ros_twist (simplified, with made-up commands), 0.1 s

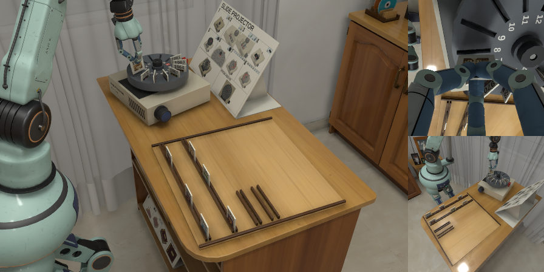R 371 355 189, 13 -5 -99, 94 -31 14, 0, tips 0 -7 146, 6 3 146, -9 6 147. Base. Camera 9 -994 918, 33 72 -61, 91 -42 0

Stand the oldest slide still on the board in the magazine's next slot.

twist: {linear: {x: -0.003, y: -0.001, z: -0.017}, angular: {x: 0.07, y: -0.01, z: -0.02}}
gripper: {position: 0.000}
thumb: {thumb_x: 0.000, thumb_y: 0.000, thumb_z: 0.000}
index: {index_x: 0.000, index_y: 0.000, index_z: 0.000}
middle: {middle_x: 0.000, middle_y: 0.000, middle_z: 0.000}
cmd_vel: {linear: {x: 0.000, y: 0.000}, angular: {z: 0.00}}
